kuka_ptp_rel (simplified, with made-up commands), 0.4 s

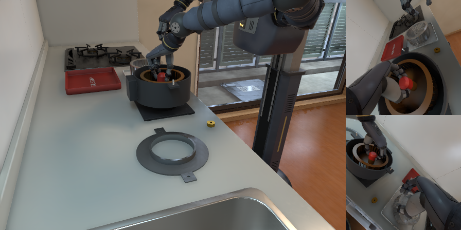R joints 119 50 -109 139 -112 70 -97, 417 -124 205, 0 0 -100, 98 22 0, 33, tips 15 23 124, 24 70 125, 7 71 126, -10 40 66, -22 39 60. L joints 110 42 -121 106 106 -33 -10, 520 100 124, 0 0 -100, -45 89 0, 30, tips 14 -24 124, 25 -69 125, 7 -69 125, -10 -42 56, -22 -41 51. Torso joints 695. Base. Camera 785 979 454, -29 -83 -47, -95 32 2

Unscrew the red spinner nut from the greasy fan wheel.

R: PTP_REL {A1 0.10, A2 -0.06, A3 0.06, A4 0.07, A5 0.09, A6 0.08, A7 0.09}
R: GRIP(32.8)
L: PTP_REL {A1 2.83, A2 -1.32, A3 -2.30, A4 7.67, A5 -32.63, A6 -4.27, A7 52.22}
L: GRIP(15.1)
